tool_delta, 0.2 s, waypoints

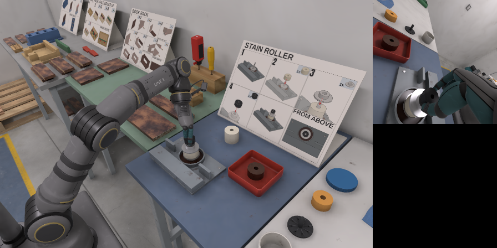R -39 535 633, 0 100 0, 4 0 -100, 17, tips 13 18 105, 13 59 106, 6 38 53. Base. Camera 630, -5 60 80, 100 9 0

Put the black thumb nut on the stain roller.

R500501500500500494486t500503500i500497500m500500501 B500500500
